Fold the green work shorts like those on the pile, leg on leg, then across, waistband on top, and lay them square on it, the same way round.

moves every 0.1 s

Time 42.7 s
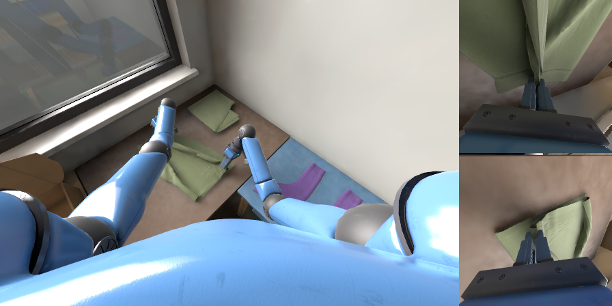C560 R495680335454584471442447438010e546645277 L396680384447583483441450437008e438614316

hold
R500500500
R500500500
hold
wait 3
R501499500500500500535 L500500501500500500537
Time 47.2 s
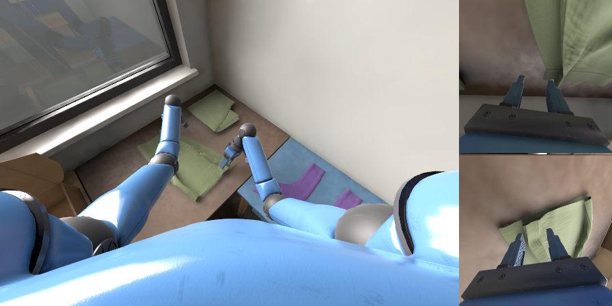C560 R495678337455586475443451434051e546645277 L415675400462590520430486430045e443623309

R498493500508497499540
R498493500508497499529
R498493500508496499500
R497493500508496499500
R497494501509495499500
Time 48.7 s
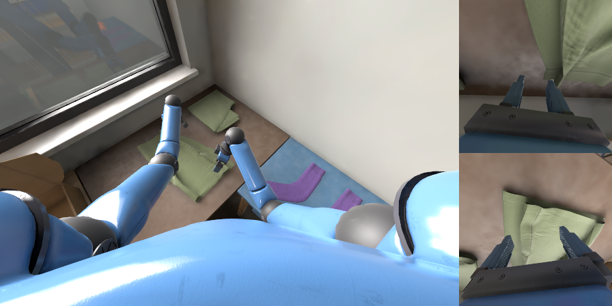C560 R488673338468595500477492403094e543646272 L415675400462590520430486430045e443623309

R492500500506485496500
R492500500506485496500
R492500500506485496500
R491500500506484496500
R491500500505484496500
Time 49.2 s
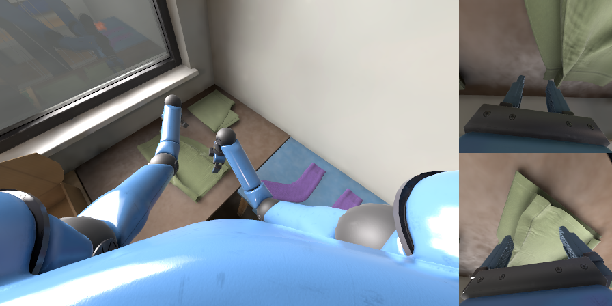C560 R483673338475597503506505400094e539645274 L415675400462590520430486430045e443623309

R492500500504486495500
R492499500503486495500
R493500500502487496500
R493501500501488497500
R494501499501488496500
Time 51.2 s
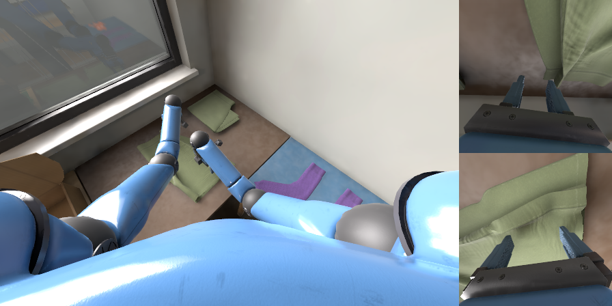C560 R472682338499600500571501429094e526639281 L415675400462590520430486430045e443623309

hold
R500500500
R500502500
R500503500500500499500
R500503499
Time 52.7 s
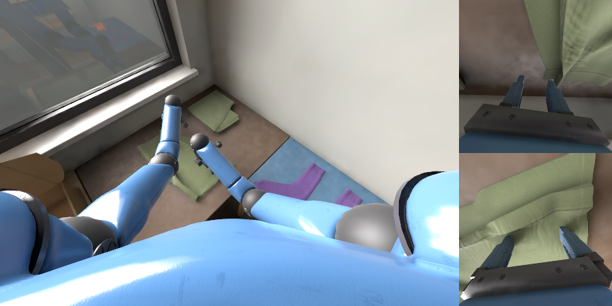C560 R472686338500600500571500429094e526639281 L415675400462590520430486430045e443623309

hold
hold
hold
hold
hold
R502500501
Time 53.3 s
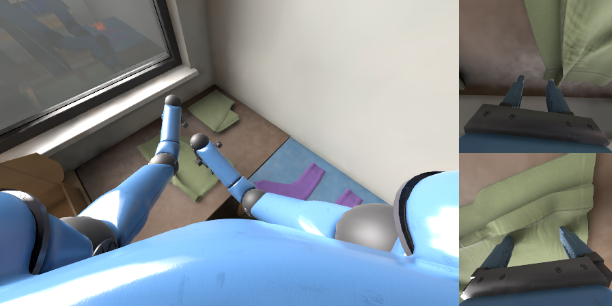C560 R472686338500600500571500429094e526639280 L415675400462590520430486430045e443623309

R504500503
R505501505
R505500505
R505500505
R505500505
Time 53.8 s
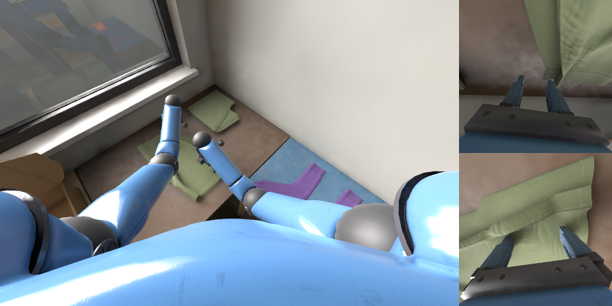C560 R474686341500600500571500429094e527639281 L415675400462590520430486430045e443623309

R505500505
R505501505
R505501505
R505500505
R504500504
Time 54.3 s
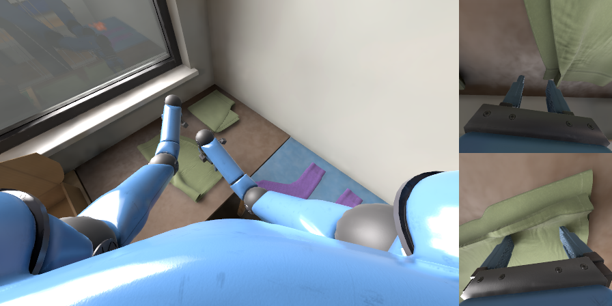C560 R477686343500600500571500429094e528639282 L415675400462590520430486430045e443623309

hold
hold
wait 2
R502500501
R504500503
R505501505
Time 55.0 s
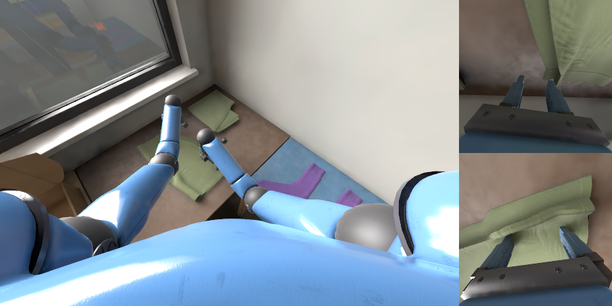C560 R478686344500600500571500430094e528639283 L415675400462590520430486430045e443623309

R505500505
R505500505
R505500505
R505500505
R505501504
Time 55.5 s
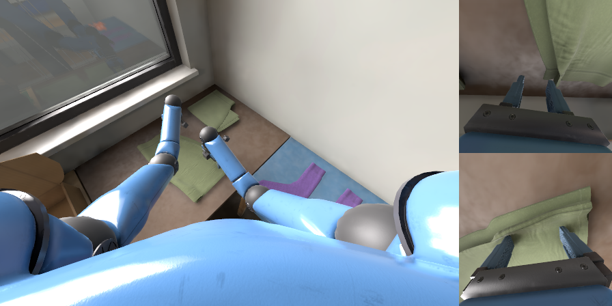C560 R481686347500600500571500429094e529638284 L415675400462590520430486430045e443623309

R505501504
R505500505
R505500505
R505500505
hold
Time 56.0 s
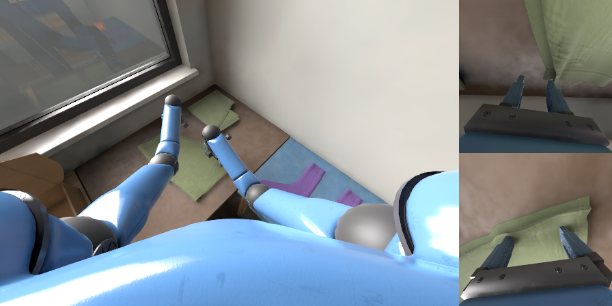C560 R483686349500600500571500429094e530638285 L415675400462590520430486430045e443623309

R502500501
hold
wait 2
R501501501
R503501503
R504500504
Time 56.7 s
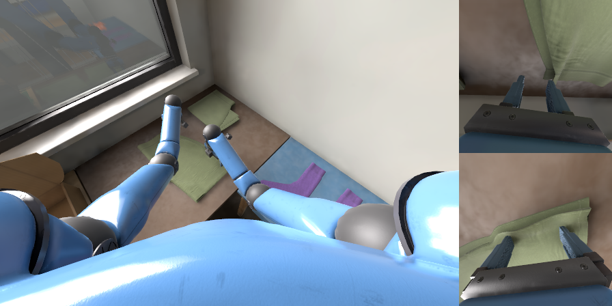C560 R484686350500600500571500429094e530638285 L415675400462590520430486430045e443623309

R504500504
R504501504
R504501504
R503500502
hold
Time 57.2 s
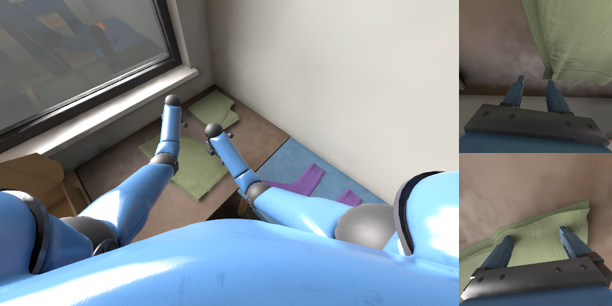C560 R486686352500600500571500429094e530638286 L415675400462590520430486430045e443623309

hold
R501494501
R502488502
R501483503501500501500
R501481504502500501500
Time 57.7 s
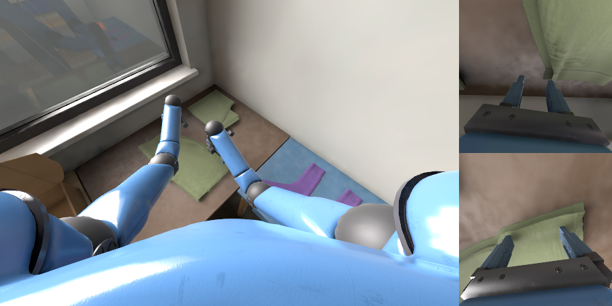C560 R486682353499600501571501429094e530637287 L415675400462590520430486430045e443623309

R501481506503500502500
R501483508503500503500
R500486508503500503500
R500489507502500502500
R500494504501500501500
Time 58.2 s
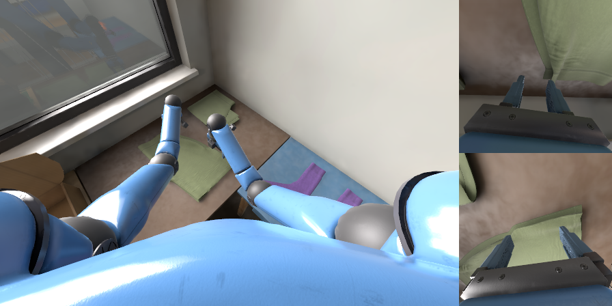C560 R487673357495600506571508430094e531637288 L415675400462590520430486430045e443623309

hold
hold
L500497499501499499473
L500494499502498498500
L500492499502497497500
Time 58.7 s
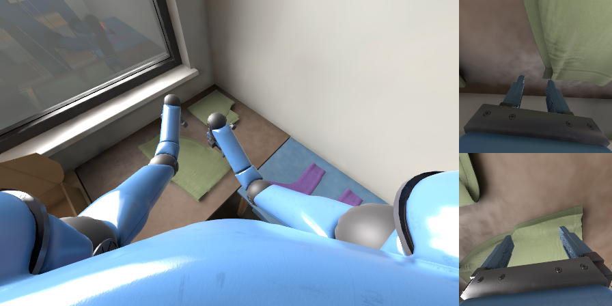C560 R487673357495600506571508430094e531637288 L415674400463591521431488429039e443623308

L500491500502496497500
L500491499502496497500
L500490499502495496500
L500490499503495496500
L499491498503494496500
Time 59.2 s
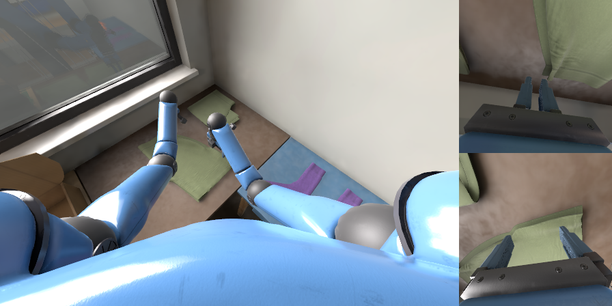C560 R487673357495600506571508430094e531637288 L415669400468592522437496423018e442624308

L499493498503493495500
L499494498503493495500
L499497497503493494500
L499498497503492494500
L498499497503490494500
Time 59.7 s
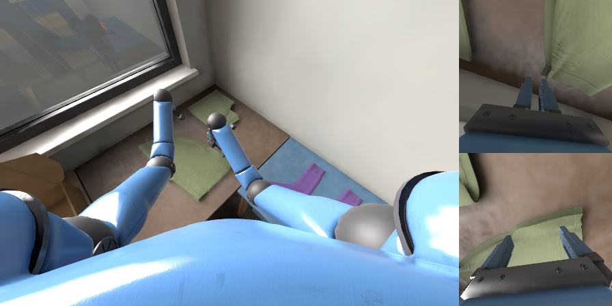C560 R487673357495600506571508430094e531637288 L415666398474594523448507415018e440625307

L496499496504489493500
L496499495504489492500
L496499494504488492500
L494499493504487492500
L494500492503487492500
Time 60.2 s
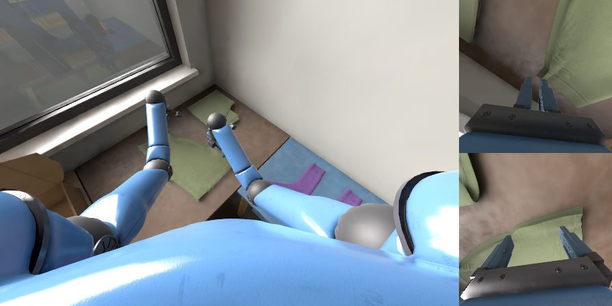C560 R487673357495600506571508430094e531637288 L412666396482595525471520406018e437627304

L494499493503486492500
L493499493503485491500
L494499492503486491500
L494500492503486492500
L494500493502485492500
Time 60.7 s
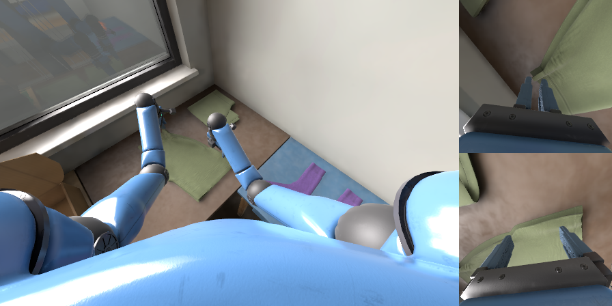C560 R487673357495600506571508430094e531637288 L409666391491596527501528404018e434629300

L494499494501485492500
L495499494500486492500
L496500495500487492500
L495500496499486492500
L496501496498486492500
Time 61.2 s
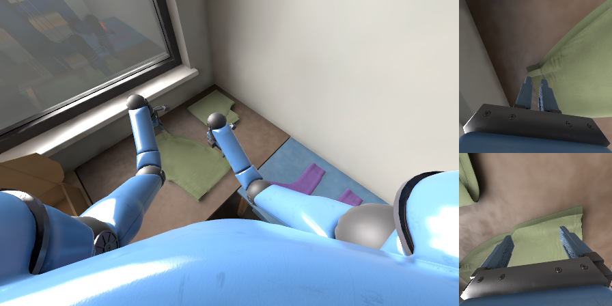C560 R487673357495600506571508430094e531637288 L406666389498597526532525409018e430629299

L497503497498486492500
L496506497498485492500
L497507497498485492500
L497507497498487492500
L497508498498488493500
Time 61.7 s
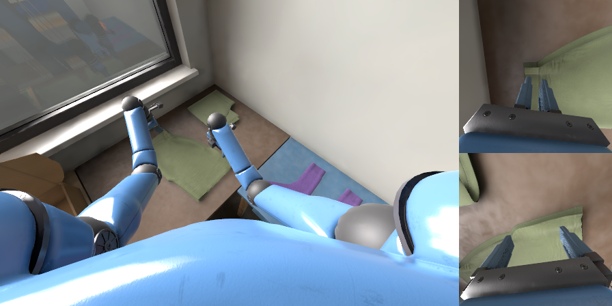C560 R487673357495600506571508430094e531637288 L404669387507597523559515420018e427628300

L498508498498490494500
L499508499499493495500
L499508500499495496500
L500508501499496497500
L501509502500498498500
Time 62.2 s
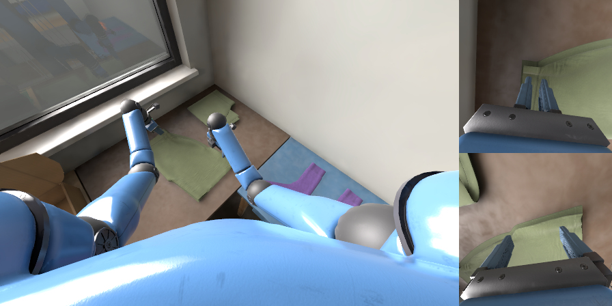C560 R487673357495600506571508430094e531637288 L403674387513597521570506429018e426627301

L503510502500499498500
L504510503
L504510504500499499500
L504509504499499499500
L504508504
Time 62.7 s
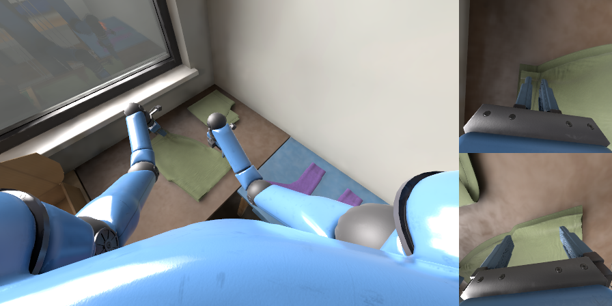C560 R487673357495600506571508430094e531637288 L405679389515597521572504430018e426625302

L504507504500500499500
hold
L501501501
L500500500
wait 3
L501500500
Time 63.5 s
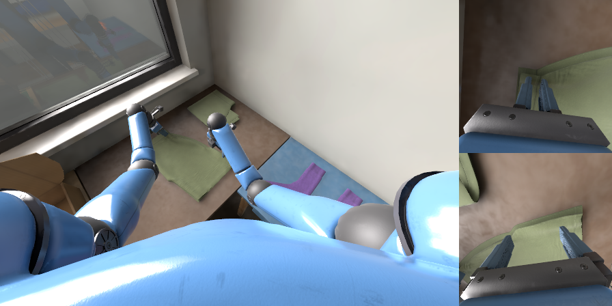C560 R487673357495600506571508430094e531637288 L406681390516597521572503430018e426625303

L501501500
L501502501
L501503501
L501503502
L502504502
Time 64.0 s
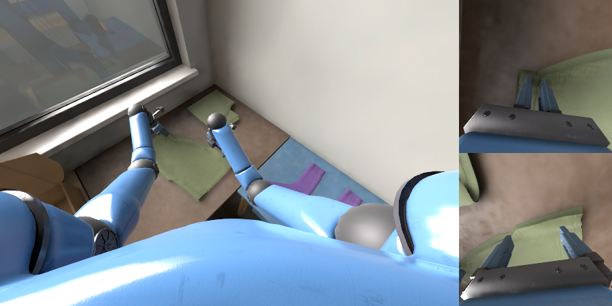C560 R487673357495600506571508430094e531637288 L407683391516597521572503430018e426624303

L502504501
L502504501
L501504502
L501504502
L502504502
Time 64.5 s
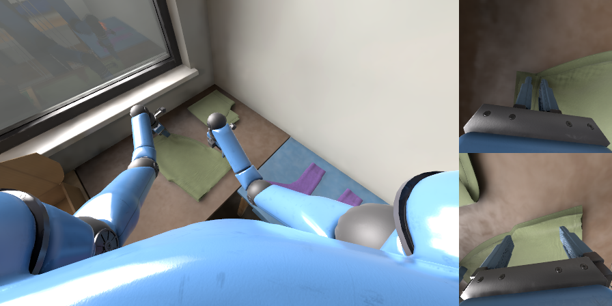C560 R487673357495600506571508430094e531637289 L408685392516597521572503430018e426623305

L500500500
hold
hold
hold
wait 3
L501500501
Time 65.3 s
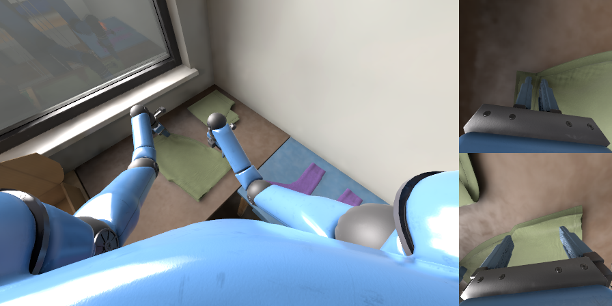C560 R487673357495600506571508430094e531637289 L408685392516597521572503430018e426623305

L502500502
L502501502
L503501502
L502500502
hold
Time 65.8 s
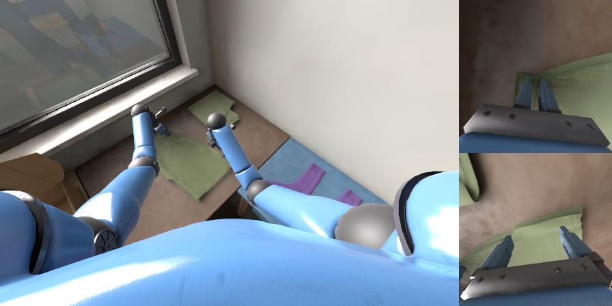C560 R487673357495600506571508430094e531637289 L409685392516597521572503430018e426623305

hold
L501500500500500500540
R499500501499499500500 L501493500500500501540
R497500502 L501486499500500502540
R496499503499499501500 L501483498500500502540
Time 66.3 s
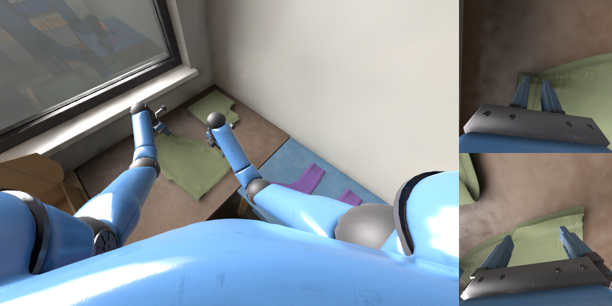C560 R486673357495600505571507430094e530636289 L409681392514597521572505430034e427624305

R496499504498498501500 L501483497500500501540
R495499504498497501500 L502485493500500501540
R494499504498497502500 L503489489501499502539
R494499505498498502500 L504490482501499502500
R494499505497498501500 L505490475501498502500
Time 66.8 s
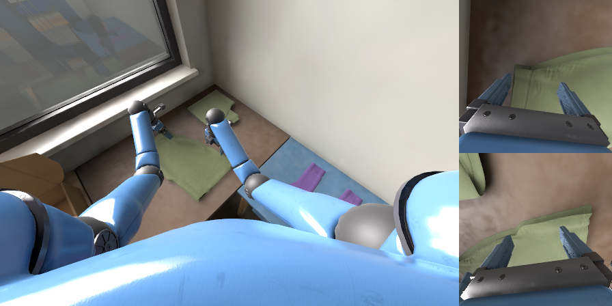C560 R483673360492600500574506433094e529633293 L410674385510597522572508431094e429629299

R494500504497497501500 L505491469501497501500
R494499505497497501500 L506493465501498501500
R493499505497497501500 L507495464500498501500
R492499506497496502500 L507497463500497501500
R493500506497496502500 L507498464
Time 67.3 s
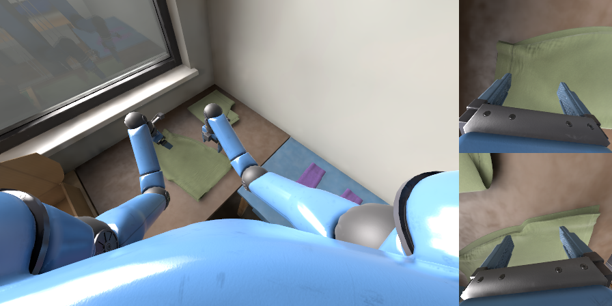C560 R479673363490599493579504438094e526629299 L414671366507597525576511435094e435640283

R493500506497497501500 L507500466500499500500
R492500506497497501500 L507500468500499500500
R492500505497497501500 L507501468500498500500
R493499505497497501500 L507501468
R493500505497497502500 L508501468500499501500
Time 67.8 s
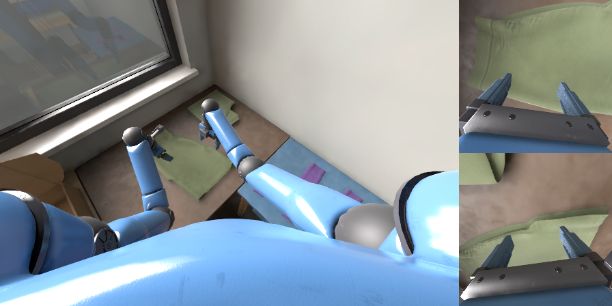C560 R475673366488598486582502443094e523622305 L418671348506597526577512437094e440647266

R493500505497497502500 L508501470
R494500505497498501500 L507502471500499500500
R494500505498498501500 L506502472
R494500505498498501500 L506503474
R495499504498498501500 L506503476
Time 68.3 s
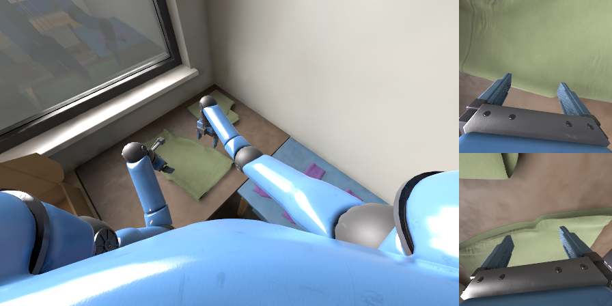C560 R471673369487597481584501447094e520615311 L422672333505596526578513438094e445649252

R495499503498498501500 L506503478
R496500502498498500500 L505503481
R497500502 L504502485
R498500502 L502501491
R499500501500500501500
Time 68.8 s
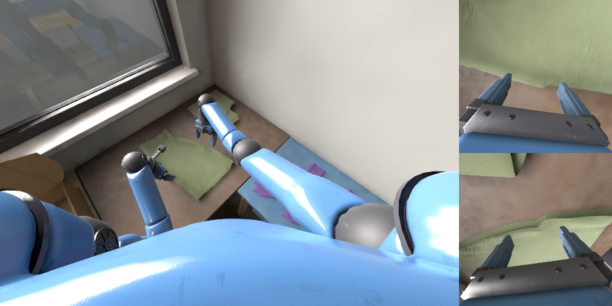C560 R469673370487597478586500448094e517609314 L424673325505596526578512438094e449650243

hold
hold
L501500500501499500500
R501505499e499504501 L501505500e500505499
R500512499e499511501 L500512500500500500500e500513501
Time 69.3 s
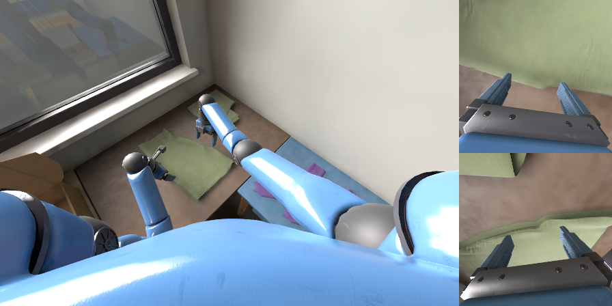C560 R469673370486597478586500448094e518608315 L424674325505596527578513439094e449649242

R500516500e499517501 L500517500e499518502
R500515501e500516500 L500515500e500517501
R500508500e500509500 L500508500e500510501
hold
hold
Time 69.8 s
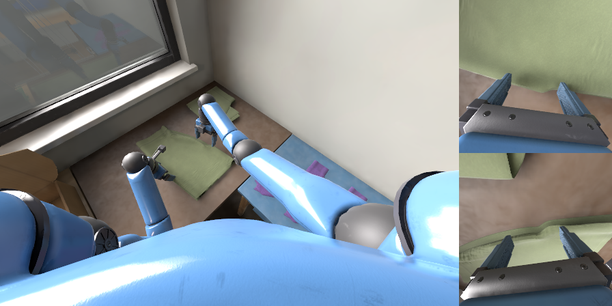C560 R469673370486597478586500448094e518609314 L424673325505596526578513439094e449650242

hold
hold
hold
R501501500500499500500 L500500500499500499500
R501501500500498500500 L501500501499499498500
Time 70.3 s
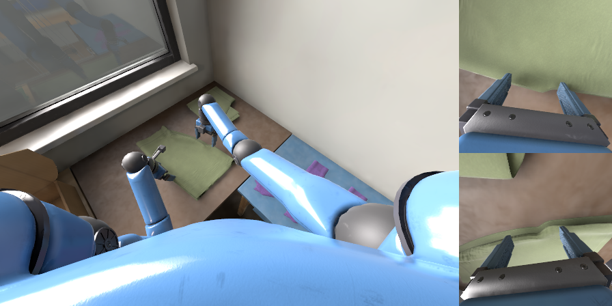C560 R470673370487597478586500449094e518609314 L424673325506597526578511439094e449650243

R500500500500498500500 L502500501498498498500
R500500500500498500500 L502500501497498497500
R500501501500497499500 L502500502497499497500
R500502501500497499500 L501500502497499497500
R500502500500497500500 L502501501497498497500
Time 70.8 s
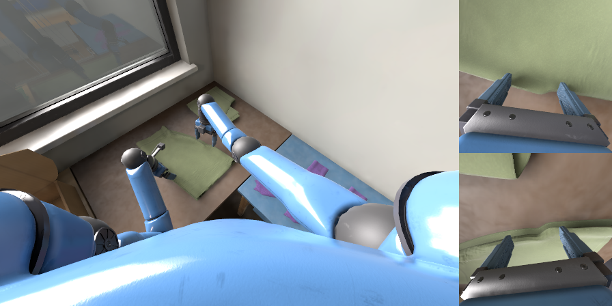C560 R470674370489597477589499454094e517607315 L425674326510597521581504441094e447650246

R500503499 L502502501498498497500
R500503500500499500500 L501502501499499498500
R500503500 L501501500499499498500
R500503500 L501502500
R500504500 L500503500
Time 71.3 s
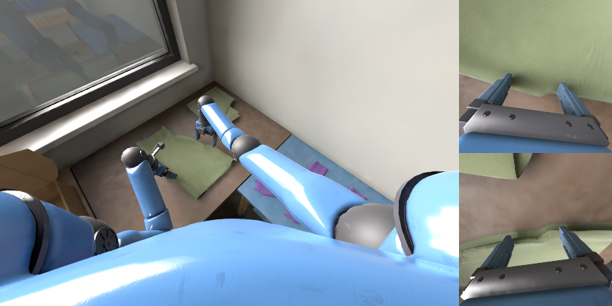C560 R470676370489597477589499455094e516605316 L425675326513597519582500443094e447650248

R500504500 L500504500
R500504500 L500505500
R500504500 L500505500
R501505500 L500505500
R500504500 L500505499
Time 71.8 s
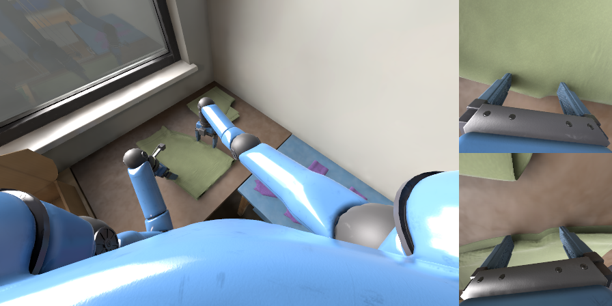C560 R470679370489597477589499455094e516604317 L425678326513597519582500443094e447650247

R500503500 L500504499
L500502500
hold
R500500500 L500501500
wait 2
R500501499
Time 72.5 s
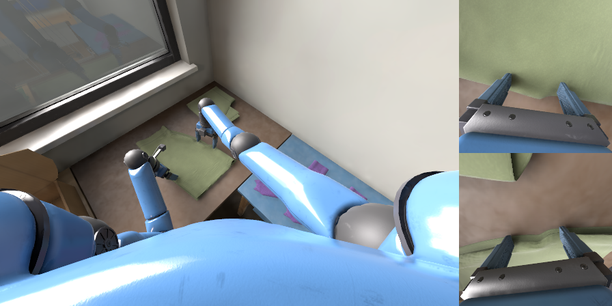C560 R470679371489597477589499455094e516603317 L425679326513597519582500443094e447650246

R499502497
R499502497 L500502500
R500503498
R500503499
hold
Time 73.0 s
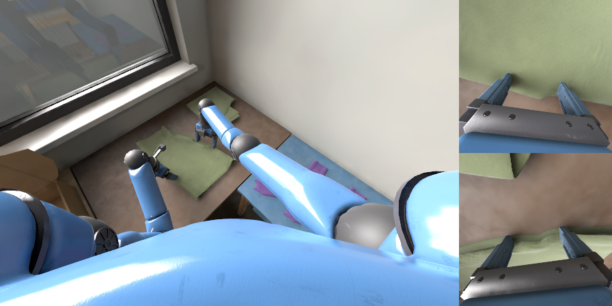C560 R469680370488597477589500455094e516605317 L425679327513597519582501443094e447650247

hold
hold
L500502500
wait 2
R500503499499500500490 L500502500499500499490
R500503499499500500490 L500502500499500499490
R500502498500500499490 L500502500499500500490
L500502500499500500490
